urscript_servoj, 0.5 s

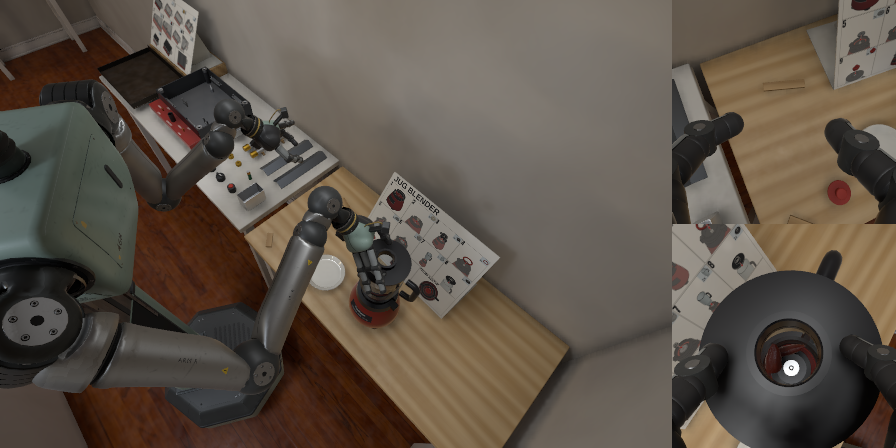R joints 44 14 -56 94 13 -102 152, 668 -89 353, 58 -31 -75, -46 -89 1, 74, tips 0 -47 145, 23 102 129, 0 45 147, -23 99 132. L joints -2 7 1 138 38 -95 58, 508 309 375, 67 4 -74, 4 -100 -1, 53, tips 0 37 145, 23 -100 131, 0 -34 146, -23 -98 133. Torso joints 927. Base. Camera 453 -448 1131, 13 52 -84, 97 -23 0
servoj([0.7763, 0.2420, -0.9759, 1.6469, 0.2354, -1.7754, 2.6543]) # right
rq_move(105) # right
set_thumb([0.000, -0.047, 0.145]) # right
set_index([0.023, 0.102, 0.129]) # right
set_middle([0.000, 0.045, 0.147]) # right
set_ring([-0.023, 0.099, 0.132]) # right
servoj([-0.0324, 0.1196, 0.0114, 2.4172, 0.6630, -1.6635, 1.0121]) # left
rq_move(147) # left
set_thumb([0.000, 0.037, 0.145]) # left
set_index([0.023, -0.100, 0.131]) # left
set_middle([0.000, -0.034, 0.146]) # left
set_ring([-0.023, -0.098, 0.133]) # left
set_torso([0.927])
set_base([0.000, 0.000, 0.0000])

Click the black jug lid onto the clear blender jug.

servoj([0.7910, 0.2436, -0.9529, 1.6862, 0.2329, -1.8179, 2.6307]) # right
rq_move(116) # right
set_thumb([0.000, -0.044, 0.145]) # right
set_index([0.023, 0.102, 0.130]) # right
set_middle([0.000, 0.041, 0.147]) # right
set_ring([-0.023, 0.102, 0.129]) # right
servoj([-0.0660, 0.2179, -0.1161, 2.3649, 0.6103, -1.5807, 1.1791]) # left
rq_move(167) # left
set_thumb([0.000, 0.032, 0.145]) # left
set_index([0.023, -0.103, 0.129]) # left
set_middle([0.000, -0.029, 0.146]) # left
set_ring([-0.023, -0.102, 0.129]) # left
set_base([0.000, 0.000, -0.0002])
